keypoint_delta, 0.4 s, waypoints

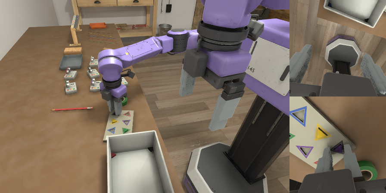R -109 482 534, 0 100 0, -81 0 58, 24. L 115 221 263, 0 100 0, -35 0 94, 94. Camera 520, 1 61 79, 100 -2 0

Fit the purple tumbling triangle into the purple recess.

R500511500 L500500500
